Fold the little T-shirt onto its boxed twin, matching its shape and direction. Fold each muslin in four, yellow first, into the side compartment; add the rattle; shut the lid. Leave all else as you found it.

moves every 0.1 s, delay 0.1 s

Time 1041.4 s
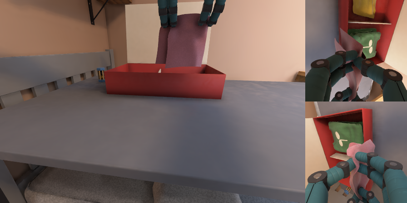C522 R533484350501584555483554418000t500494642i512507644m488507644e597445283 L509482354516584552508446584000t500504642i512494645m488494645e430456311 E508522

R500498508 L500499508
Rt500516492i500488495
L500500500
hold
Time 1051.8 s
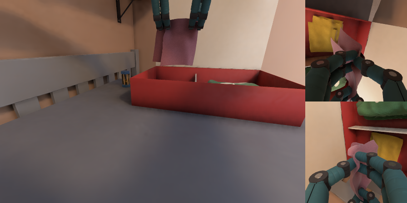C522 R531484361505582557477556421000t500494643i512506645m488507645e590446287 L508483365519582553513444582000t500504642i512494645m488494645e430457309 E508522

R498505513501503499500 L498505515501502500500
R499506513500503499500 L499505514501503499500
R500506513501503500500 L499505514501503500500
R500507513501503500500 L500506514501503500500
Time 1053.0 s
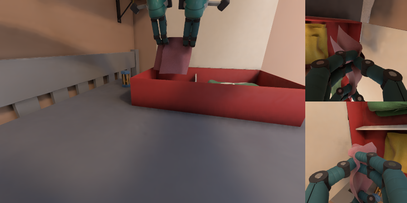C522 R533496377509582557472557423000t500494643i512506645m488507645e580454291 L510493383523582553518443580000t500504642i512494645m488494645e437463310 E508522

R502516504499500500500 L502516507
R501517500497500501500 L501517503499500500500
R499517497496500501500 L499518499498500501500
R499518495496500501500 L499519497496500501500
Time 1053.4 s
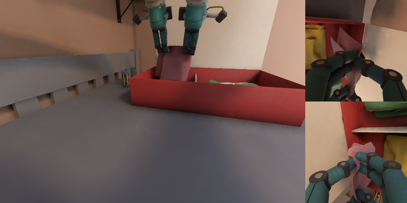C522 R533503378509584554472554421000t500494643i512506645m488507645e579457292 L511501385522583551518445581000t500504642i512494645m488494645e439466310 E508522

R498517493496499502500 L498518495495501501500
R497514491495499502500 L497516492495501502500
R497513488495500502500 L496514489495500502500
R496512486495500501500 L496513487495500501500
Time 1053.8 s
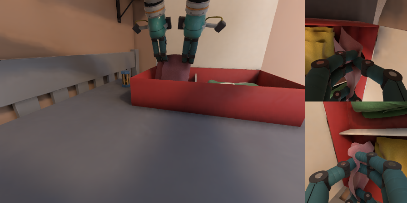C522 R532510374506587548471548417000t500494643i512506645m488507645e580460292 L510508381521587545520451585000t500504642i512494645m488494645e439469310 E508522

R496512486494499501500 L496513487494500501500
R496512488494499502500 L496512487494501502500
R496512488494499502500 L496512487494501502500
R497511488494500502500 L496512487494500502500
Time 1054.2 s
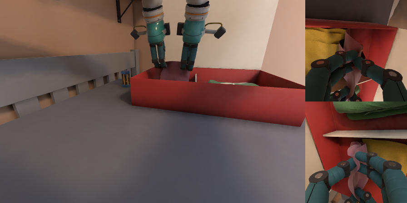C522 R530516368503591541471540413000t500494643i512506645m488507645e581463292 L508513376519591538522459588000t500504642i512494645m488494645e437471310 E508522

R497511488494500502500 L496512488494500502500
R497511489494499502500 L496512489494501502500
R497510490494499502500 L497511489494501502500
R497509490494500502500 L497510489493500502500
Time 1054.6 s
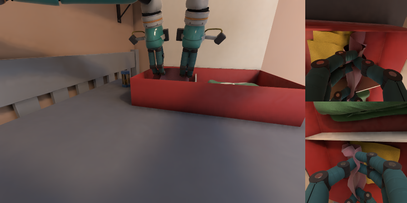C522 R529520363501595533471531410000t500494643i512506645m488507645e582465292 L506518370517594529524467591000t500504642i512494645m488494645e436473310 E508522

R497509490494500501500 L497509489494500502500
R497508490494499501500 L497509490494501501500
R497508491495499502500 L497508491494501501500
R497508491495500502500 L497508491494500502500
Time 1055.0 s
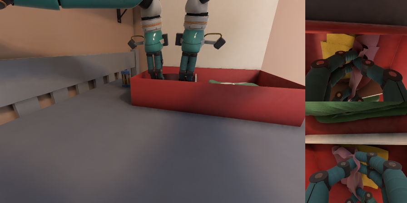C522 R528524359498597525471523407000t500494643i512506645m488507645e582467292 L505522366515597520525476594000t500504642i512494645m488494645e436474309 E508522

R498507491495500501500 L497508491495500502500
R498506491495499501500 L498507491495501502500
R497506491495499502500 L497506490495501502500
R497506491495500502500 L497506491495500501500
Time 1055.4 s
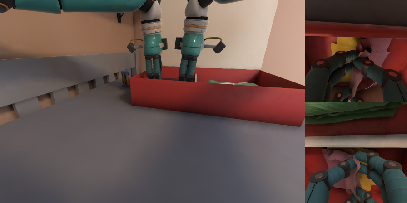C522 R526527355496598517471516406000t500494643i512506645m488507645e582469292 L504525361512598513526484595000t500504642i512495645m488494645e437475309 E508522

R498506491496500501500 L497506491495500501500
R498506492496499501500 L497506491496501501500
R498505492496499501500 L497506491496501502500
R498504492496500501500 L498505492496500501500
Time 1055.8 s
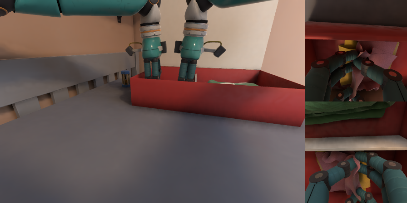C522 R525529351494599511472509405000t500494643i512506645m488507645e582470292 L502528357511599506527491596000t500504642i512495645m488494645e436476309 E508522

R498502495 L499502495
R499501498499500501500
hold
hold
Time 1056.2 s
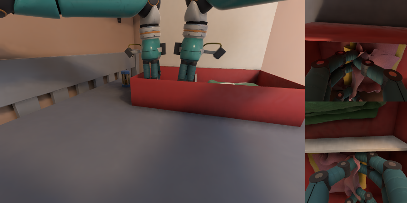C522 R525530349493599509472507404000t500494643i512506645m488507645e582471291 L502529356511599505527493596000t500504642i512495645m488494645e436477309 E508522

R500500500499500500500 L500501500499500501500t500485492
R500500500498500500500t500512494i500490496m500490496 L500501499497500501500t500490495i500509496m500510496
R500500499497500501500t500502499i500498499m500498499 L500500499496501501500t500500501i500501500m500501499
R500500499496499501500t500493502i500506501m500506501 L500499499496501501500t500509503i500493502m500494501
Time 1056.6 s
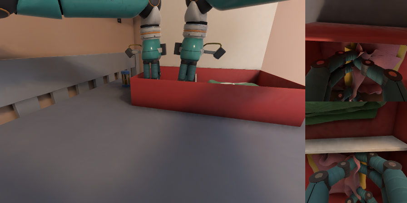C522 R525530349493600507471504404000t500493643i512507645m488507645e581471292 L502529356510600501528496596000t500505643i512494645m488493645e438477309 E508522

R500500499495499501500t500492502i500507501m500507501 L500500498496500502500t500510503i500492502m500493501
R499500499496500501500t500490502i500508501m500508501 L499501498496500502500t500511502i500492501m500493501
R499500498496500501500t500494501m500505501 L499501499496501501500t500506501m500495501
R500500498496499501500t500496500i500504500m500504500 L500500499496501501500t500504500i500496500m500496500
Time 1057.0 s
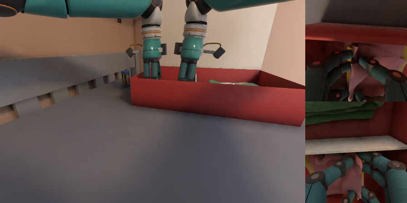C522 R525530348491600499472497404014t500484646i512515647m488515646e579471292 L502529355507600494529504596013t500516646i512486647m488486647e441476309 E508522

R500500499497499501500m500502500 L500500499497500501500
R499500499497500501500t500499500 L500500499497500502500
R499500498497500501500 L499500498497500502500
R499500497497500501500 L499500497497500501500
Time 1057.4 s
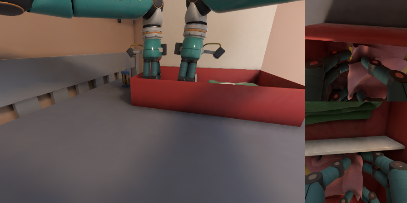C522 R525530348490599495473492404017t500482645i512516646m488516646e577471293 L502529354505599490529508595016t500517645i512484647m488484646e444475309 E508522

R499500497496500501500 L499500496496500501500
R499500497496500501500 L499499496496501501500
R499499497496499502500 L499499497496501501500
R499499496495499502500 L499499497496500501500
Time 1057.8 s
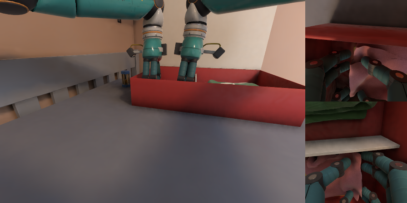C522 R524530346488599488474485405017t500482645i512517646m488516646e576472293 L501529352504599483529515595017t500517645i512484647m488484646e446475309 E508522

R499498496495500501500 L499498497495500502500
R499497497496500501500 L499497497495500502500
R499493497 L500493497
R499489497 L499489497500500500500
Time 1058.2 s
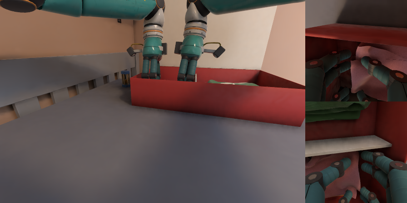C522 R524528344486598484474481405017t500482645i512517646m488516646e575472293 L501527351502598478529520594017t500517645i512484647m488484646e449474309 E508522

R500484498501500499500 L499484498502500499500
R500483499503500499500t500496500i500505500m500505500 L500483499503500499500t500504500i500496500m500496500
R500482501504500499500t500487500i500513500m500513500 L501483500504500499500t500513500i500487500m500487500
R501483502505500498500t500484500i500516500m500516500 L501484502505500498500t500516500i500484500m500484500
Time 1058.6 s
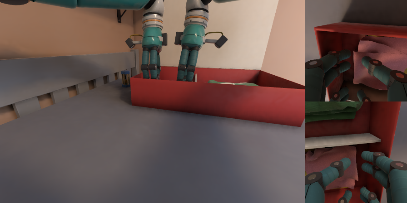C522 R524521344488598487474484405025t500478646i512521646m488520646e577468293 L501520351503598482529516594025t500522646i512480647m488480646e445471310 E508522

R501485503506501498500 L501484504505499498500
R500486504506501498500 L501484505506499498500
R501485506505500499500 L502485505506500498500
R502486507505500499500 L502487506505500498500
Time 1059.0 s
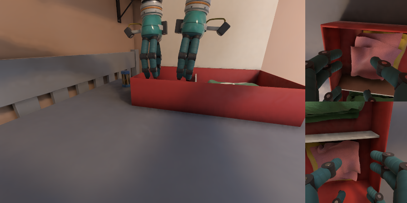C522 R524515346490599496473493404050t500466646i512533646m488533646e578464293 L501514353506599491529507596049t500534645i512467647m488467646e442468310 E508522

R502488507505501498500 L503488508505499499500
R502489508505501498500 L503489508505499499500
R502489508504500499500 L503489508504500499500
R502491508504500499500 L503490508504500499500
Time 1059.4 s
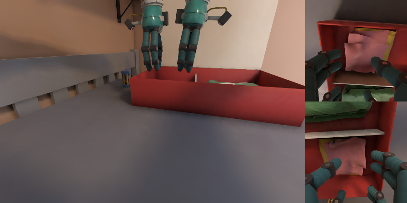C522 R525510350492600503472500404050t500466646i512533646m488533646e578460292 L502509356508600498528500596050t500534645i512467647m488467646e442465310 E508522

R502491508504500499500 L503492508504500499500
R502493508503500499500 L503493507503500499500
R501496505 L502496505
hold
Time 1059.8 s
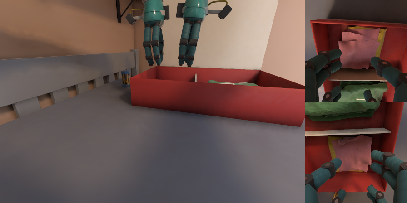C522 R526507353493600507472505404050t500466646i512533646m488533646e578458293 L504506359509600502528496596050t500534645i512467647m488467646e443463310 E508522

R500500500
hold
R501499500501500500500t500496500i500504500m500505500 L499500500t500504500i500496500m500496500
R503497500502501500500t500494500i500506500m500506500 L497499501502503501500t500511500i500489500m500489500
R505495499503501500500 L495497503503506502500
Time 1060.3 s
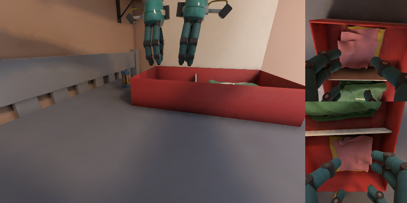C522 R526506353493599508471506404056t500463646i512536646m488536646e579458292 L503506359509600503530495595057t500538646i512464647m488464646e443463310 E508522

R507493499504501499500 L493497504503507503500
R508492499504501499500 L492497505504508504500
R509491499505500499500 L492497505504509504500
R509490499505500499500 L492497506504510504500
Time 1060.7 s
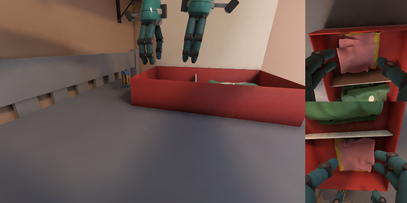C522 R530502352495599516471514405061t500460645i512539646m488538646e584456291 L499504362504600508543491590071t500545645i512457647m488457646e441462310 E508522

R509490499505501500500 L491498506504510504500
R509489499506501500500 L490498507505511505500
R510489500506501499500e512490494 L489498508505512505500
R510488500506501499500 L489498508505512505500
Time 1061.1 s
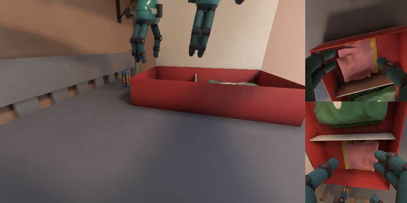C522 R534497352496597524470522407061t500460645i512539646m488538646e589454288 L495503365498599515558489581071t500545645i512457647m488457646e440460310 E508522

R509488500506501499500 L488499508506512505500
R510489500506501499500 L489500509506512505500
R510488500507501499500 L488500510506513506500
R509488500507501499500 L488499509506513506500
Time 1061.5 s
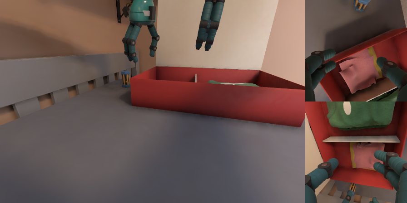C522 R538493352497595533469530410061t500460645i512539646m488538646e595451285 L490503369494597523571488569071t500545645i512457647m488457646e436459310 E508522

R509488501506501499500 L488499509506513505500
R508488501506501499500 L487500510505513505500
R508488501507501499500 L487502511505512505500
R508488501507501499500 L488503511506512505500
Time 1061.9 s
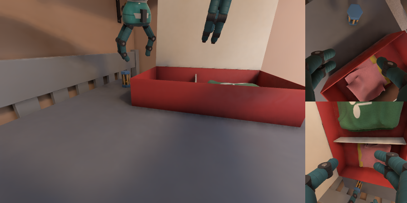C522 R542487353499590543468541414061t500460645i512539646m488538646e599449283 L484503374492594533585489552071t500545645i512456647m488457646e431459309 E508522

R508488501506501499500 L487504511506512506500
R507489502506501499500 L487505510505512505500
R506490502506500499500 L488507511505512505500
R506490502506500499500 L488508511505511505500
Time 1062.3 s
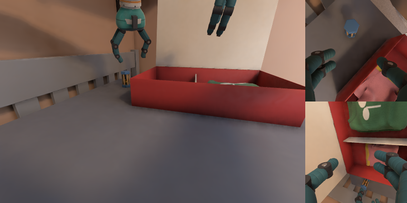C522 R544483354501587550468548418061t500460645i512539646m488538646e602447280 L479505378491591541593492536071t500545645i512456647m488457646e426460308 E508522

R506491502505501499500 L490508510505510504500
R506491502505501499500 L490508510505510504500
R504492502505501499500 L490508510504510504500
R504493502505501500500 L491507509504509504500
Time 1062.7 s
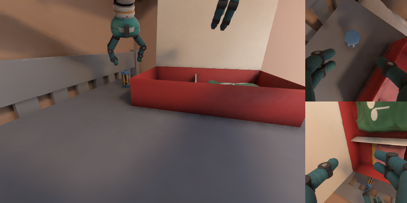C522 R547479355503582558467555423061t500460645i512539646m488538646e604446279 L474509383492587549598497520071t500545645i512456647m488457646e422462307 E508522

R504494502504501500500 L491507508503508503500
R504494502503500499500 L492506507503506503500
R502496501502500499500 L495504505502504502500
hold
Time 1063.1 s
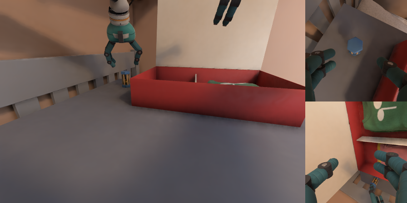C522 R548476356503579561467558426061t500460645i512539646m488538646e605446278 L472511386493585553599500512071t500545645i512456647m488457646e419463307 E508522

R500500500
hold
L500500500
L500503501
L500506503t500499500m500501500
L500508504i500501500
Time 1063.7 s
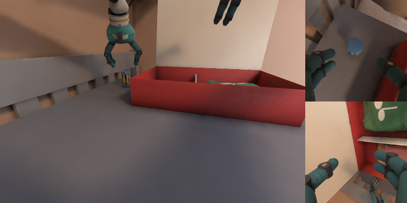C522 R548476356504579561467558426061t500460645i512539646m488538646e605446278 L472512386493585553599500512071t500545645i512456647m488457646e419464307 E508522

L499508504i500500499
L499510505t500496500i500503500m500503500
L499511506500501499500t500498500i500502500m500502500
L499512506t500496500i500503500m500503500
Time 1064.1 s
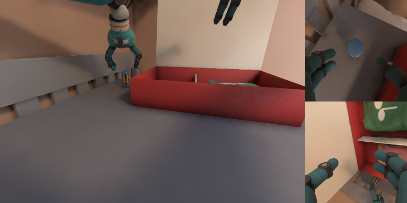C522 R548476356504579561467558426061t500460645i512539646m488538646e605446278 L471516388494585553599500512067t500543645i512458646m488458646e420466307 E508522

L499511505t500499500i500501500m500501500
L499512505i500501500
L500512506t500499500m500501500
L500512506t500499500i500501500
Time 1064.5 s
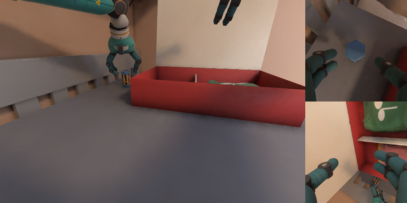C522 R548476356504579561467558426061t500460645i512539646m488538646e605446278 L471522391495585553599499511064t500541646i512459646m488459646e422469307 E508522

L499511506
L499510505500501500500t500496500i500503500m500503500
L499509504t500499500i500501500m500501500
L499508504t500496500i500503500m500503500
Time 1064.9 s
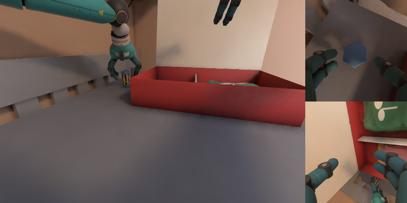C522 R548476356504579561467558426061t500460645i512539646m488538646e605446278 L471525393495585553599499511061t500539646i512461646m488461646e423471308 E508522

L500506503t500501500i500501500m500501500
L500503502
hold
L500501500
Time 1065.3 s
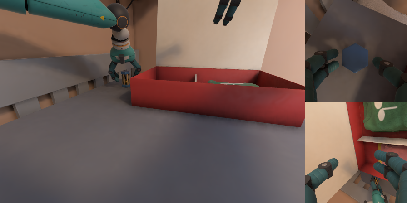C522 R548476356504579561467558426061t500460645i512539646m488538646e605446278 L471528394495585553599499511059t500539646i512462647m488462646e424472308 E508522

Lt500496500i500504500m500504500
Lt500497500i500502500m500502500
Lt500497500i500503500m500503500
Lt500497500i500503500m500503500
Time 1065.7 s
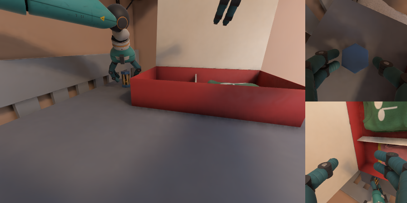C522 R548476356504579561467558426061t500460645i512539646m488538646e605446278 L471528394495585553599499511054t500536646i512464647m488465646e424472308 E508522

Lt500493499i500506500m500506500
Lt500496500m500505500
Lt500496500i500503500m500503500
Lt500499500i500502500
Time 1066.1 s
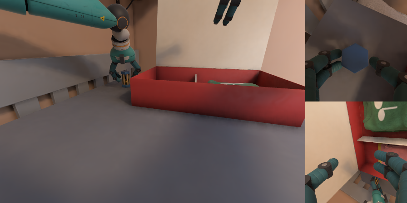C522 R548476356504579561467558426061t500460645i512539646m488538646e605446278 L471528394495585553599499511043t500530645i512470647m488470647e424472308 E508522

Lt500496500i500503500m500503500
Lt500497500i500503500
hold
Lt500494499i500506499m500505499
Lt500495500i500505500m500505500
Li500505500
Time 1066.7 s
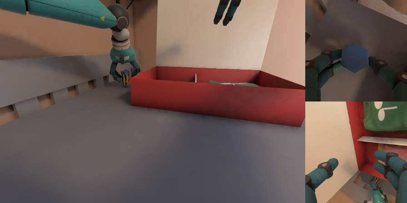C522 R548476356504579561467558426061t500460645i512539646m488538646e605446278 L471528394495585553599499511032t500524645i512475646m488475646e424472308 E508522

Lt500500501i500500501m500500501
Lt500496499i500503499m500503499
Lt500491497i500507498m500507498
Lt500489497i500509498m500508498
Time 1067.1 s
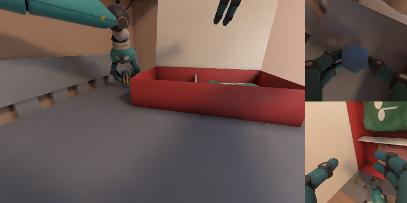C522 R548476356504579561467558426061t500460645i512539646m488538646e605446278 L471528394495585553599499511028t500522645i512477646m488477646e424472308 E508522

Lt500501500i500500501m500499500
Lt500498500i500502500m500502500
Lt500495498i500505498m500504499
Lt500493498i500506498m500505499
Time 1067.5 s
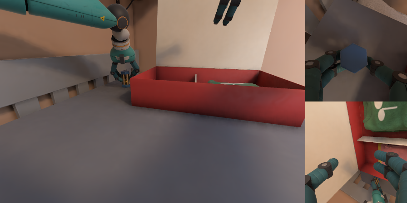C522 R548476356504579561467558426061t500460645i512539646m488538646e605446278 L471528394495585553599499511024t500520645i512479646m488479646e424472308 E508522

Lt500495498i500504498m500504499
Lt500496499i500505499m500503499
Lm500502500
hold
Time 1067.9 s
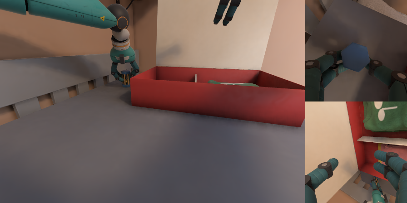C522 R548476356504579561467558426061t500460645i512539646m488538646e605446278 L471528394495585553599499511019t500518644i512480646m488482645e424472308 E508522

hold
Lt500499500i500504499m500499500
Lt500498500i500505499m500501500
L500499500t500496500i500506499
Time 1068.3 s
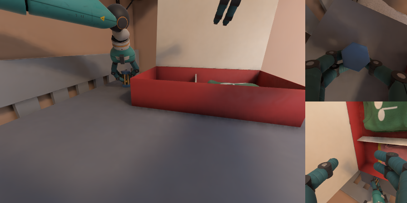C522 R548476356504579561467558426061t500460645i512539646m488538646e605446278 L471528394495585553599499511019t500518644i512480646m488483645e424472308 E508522

L500495500t500495499
L500490500t500494499m500502500
L500487500500501500500t500497499i500505499m500500501
L501486500t500496499i500506498m500501500
